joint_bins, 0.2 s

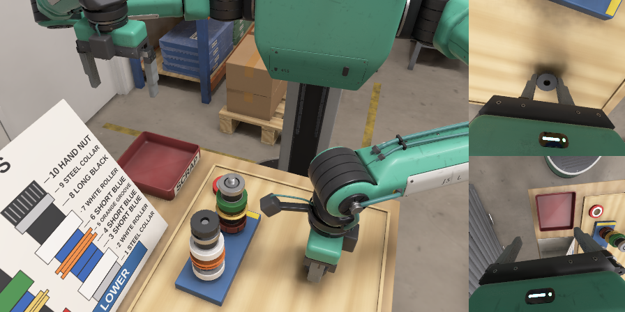R joints 90 63 -62 116 -76 115 -124, 471 -336 217, 0 0 -100, 0 100 0, 110. L joints 95 23 -98 87 95 -84 150, 633 71 32, -1 0 -100, -100 5 1, 40. Torso joints 554. Camera 1002 25 613, -70 -19 -69, -26 96 0

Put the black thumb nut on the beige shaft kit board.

128 128 128 128 128 128 128 255 126 128 127 128 126 130 128 69 128
